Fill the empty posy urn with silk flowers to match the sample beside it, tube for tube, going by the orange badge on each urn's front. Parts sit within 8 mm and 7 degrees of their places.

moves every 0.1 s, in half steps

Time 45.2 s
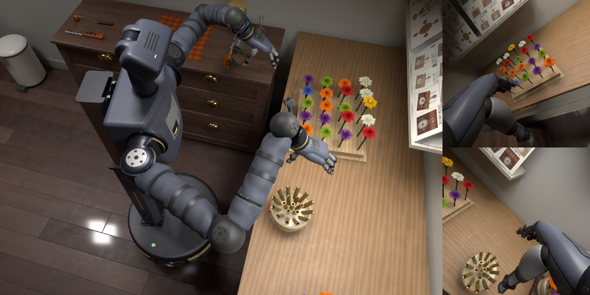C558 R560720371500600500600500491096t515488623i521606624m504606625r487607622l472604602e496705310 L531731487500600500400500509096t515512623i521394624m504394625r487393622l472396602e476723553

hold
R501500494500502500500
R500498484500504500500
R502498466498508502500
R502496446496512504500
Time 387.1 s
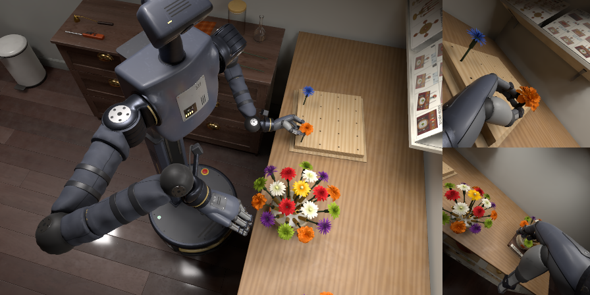C558 R495709324500600500598500480096t515488623i521606624m504606625r487607622l472604602e399687306 L581791448578515439438505422006t515463624i523441625m506442625r491459559l479460553e500753522

L500450500
L502438496498502498500t500491497m500505498r499499498l500499499
L505434489496504496500e514482518
L513432475494510495500
L523430456489520491500i500504499r500499499l500499499
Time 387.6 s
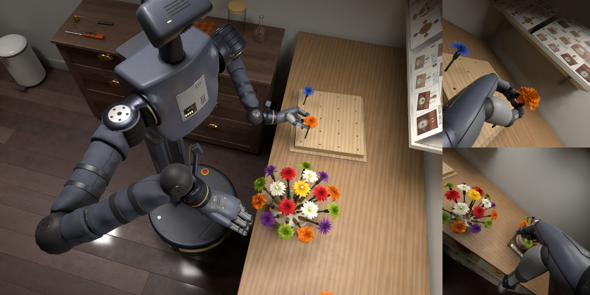C558 R495709324500600500598500480096t515488623i521606624m504606625r487607622l472604602e399687306 L583773444575511434434505425006t515463624i523441625m507442625r490459557l478459552e503749526

L527432443483528486500
L519436436480534484500
L501446438478534485500
L478458447478532485500
L450470458477530487500
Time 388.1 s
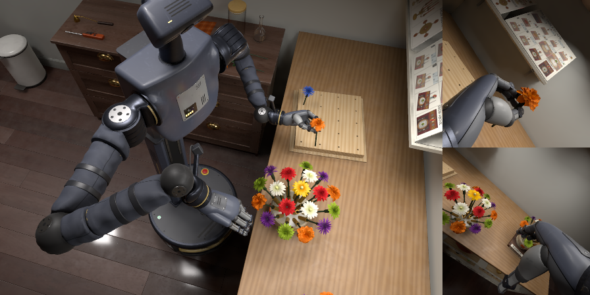C558 R495709324500600500598500480096t515488623i521606624m504606625r487607622l472604602e399687306 L582758428553488416415503447005t514462624i524442625m507442625r490458556l478458551e513747526

L425480465475528487500e502496504
L413496466475526489500e496506496
L412514462473524493500
L422530447470524495500
L435540430468524496500
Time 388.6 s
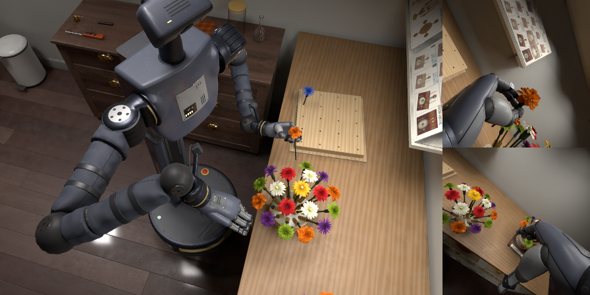C558 R495709324500600500598500480096t515488623i521606624m504606625r487607622l472604602e399687306 L561759418533465412406499465005t514462624i524442625m507443625r490458556l478458551e510752522

L454546424472520499500
L474546431480514500500
L488540446488508499500
L496528467
L500518486500502500500
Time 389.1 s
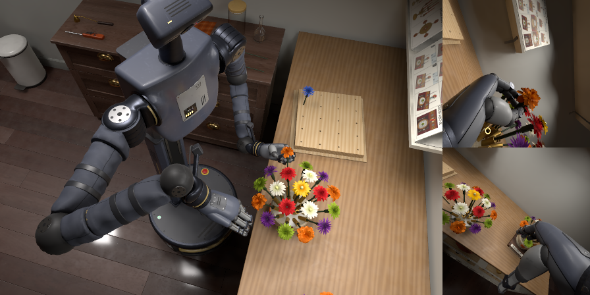C558 R495709324500600500598500480096t515488623i521606624m504606625r487607622l472604602e399687306 L554769402523450416403496476005t514462624i524442625m507443624r490458556l478458551e510763505

L500506496
hold
L500500500
Lt502491497r500499500
L500502498
L500506496498500500500
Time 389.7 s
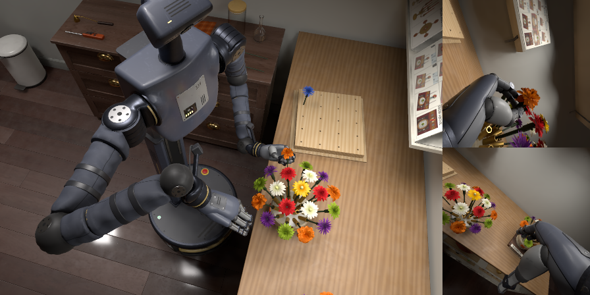C558 R495709324500600500598500480096t515488623i521606624m504606625r487607622l472604602e399687306 L554770401522451416403496477004t515462624i524442625m507443624r490457556l478458551e510763504

L501508494496500500500
L501510494
L501510492
L501508492
L501508492
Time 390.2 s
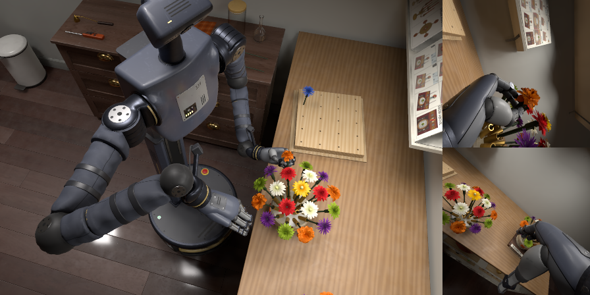C558 R495709324500600500598500480096t515488623i521606624m504606625r487607622l472604602e399687306 L554772400522449417403496477004t515462623i524442625m507443624r490457556l478458551e510765501

L501510494
L501510494
L501508494
L501508494i499504498m499505498
L501508492
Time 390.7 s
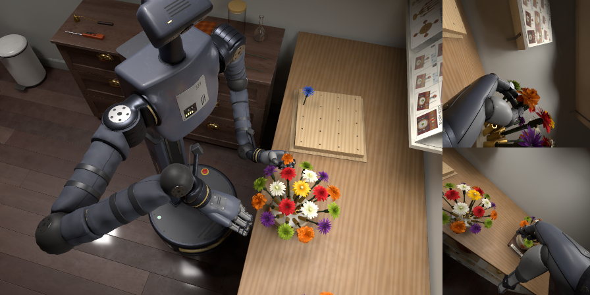C558 R495709324500600500598500480096t515488623i521606624m504606625r487607622l472604602e399687306 L554775398522449417403496477004t515462623i524442625m506443624r490457556l478458551e510766499

L501510492
L501510494
L501508494
L501508492
L501510492
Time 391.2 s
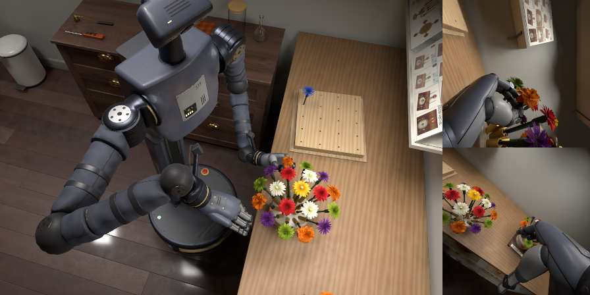C558 R495709324500600500598500480096t515488623i521606624m504606625r487607622l472604602e399687306 L555777396522449417403496477004t515462623i523442624m506443624r490457556l478458551e510767496

L501510494
L501508494
L501506494
hold
hold
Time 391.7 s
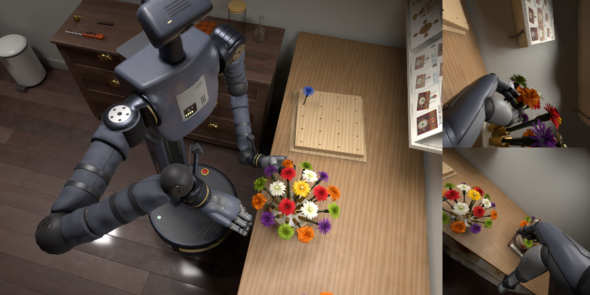C558 R495709324500600500598500480096t515488623i521606624m504606625r487607622l472604602e399687306 L555779394522449417403496477004t515462623i523442624m506443624r490457556l478458551e510767494

Lt501493498i499504499m500504499
Lt501497499i500502499m500502499
Lt500501500i500499500m500499500
Lt500502500i500498500m500498500
Lt500503500i500497500m500497500
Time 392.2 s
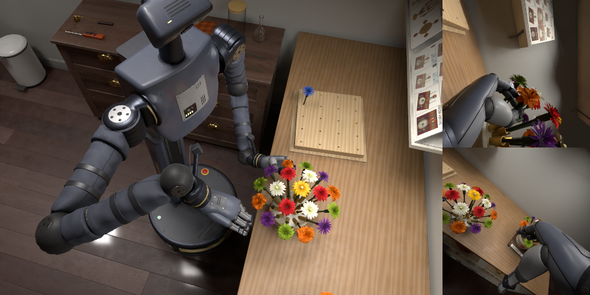C558 R495709324500600500598500480096t515488623i521606624m504606625r487607622l472604602e399687306 L555779394522449417403496477007t514464624i523441624m506442625r490457556l478458551e510767494

Lt500504500i500496500m500496500
Lm500496500
Lt500504500m500496500r500501504l500500502
Lt500504501i500499501l501502505
L500504504502500500500t501507501i500495501m500494501r500503504l500501503
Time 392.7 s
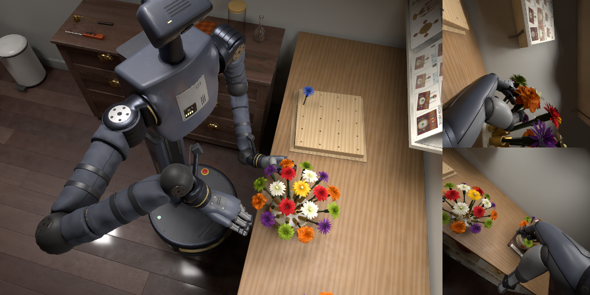C558 R495709324500600500598500480096t515488623i521606624m504606625r487607622l472604602e399687306 L555779394522449417403496477018t514470624i523437625m506436625r490458560l479459554e510767494

L497510510506500503500r500501505l501502505
L494518521512500503500r500501505l500501504
L492524531520502504500i500498500
L492526537520502504500l500500502
L492526537518502504500r500500501
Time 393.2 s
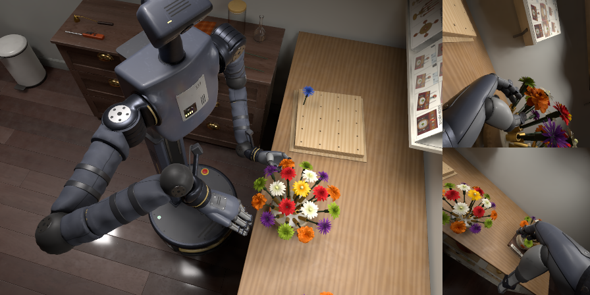C558 R495709324500600500598500480096t515488623i521606624m504606625r487607622l472604602e399687306 L553785401523462410403495477027t515474625i523432625m506432625r490460565l478461559e509765501

L498518536516500504500r500500501e506482537
L506506535511498505500
L522486533511498505500
L539468533515496508500
L552456538515494508500
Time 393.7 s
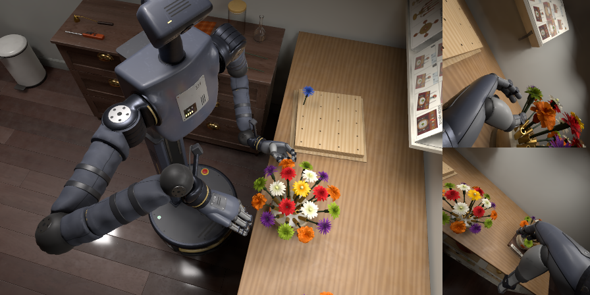C558 R495709324500600500598500480096t515488623i521606624m504606625r487607622l472604602e399687306 L559783410527476407404493474028t515474625i523432625m506432625r490460566l479460559e511758513

L561452545511492505500
L575446547510488503500
L586436544512484503500e524462539
L590430536514480502500e521470529
L589428528514474498500e517484512
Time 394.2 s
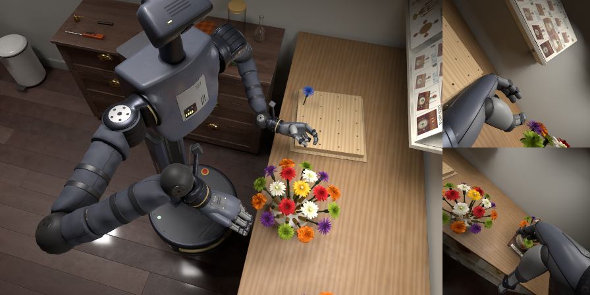C558 R495709324500600500598500480096t515488623i521606624m504606625r487607622l472604602e399687306 L581767422540487409408494461028t515474625i523432625m506432625r490460566l479460559e516748524

L576438519515474494500
L559452511513476493500
L540466507511482495500
L524480503506488497500
L512490501
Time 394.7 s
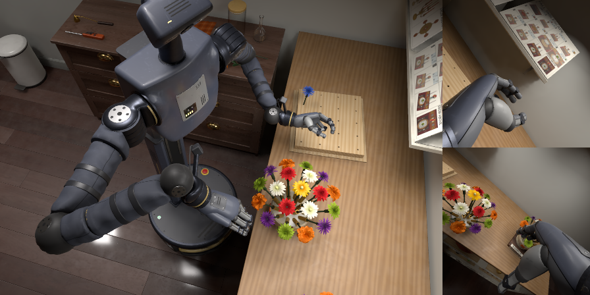C558 R495709324500600500598500480096t515488623i521606624m504606625r487607622l472604602e399687306 L593758424554493416416503446028t515474625i523432625m506432625r490460566l479460559e519749522

hold
hold
hold
hold
hold
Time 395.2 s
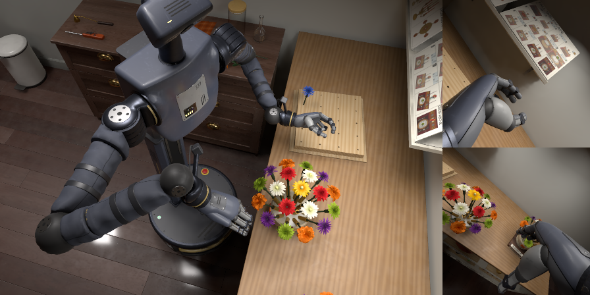C558 R495709324500600500598500480096t515488623i521606624m504606625r487607622l472604602e399687306 L593757424554493416416503446028t515474625i523432625m506432625r490460566l479460559e519749522

hold
hold
hold
hold
hold
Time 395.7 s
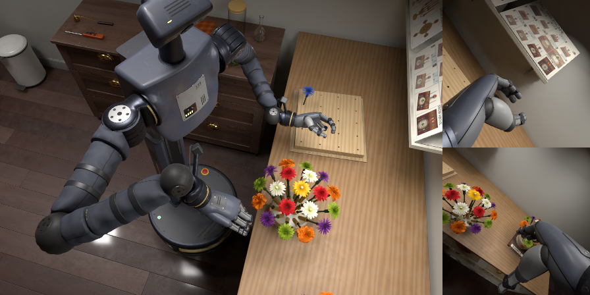C558 R495709324500600500598500480096t515488623i521606624m504606625r487607622l472604602e399687306 L593758424554493416416503446028t515474625i523432625m506432625r490460566l479460559e519749522

done
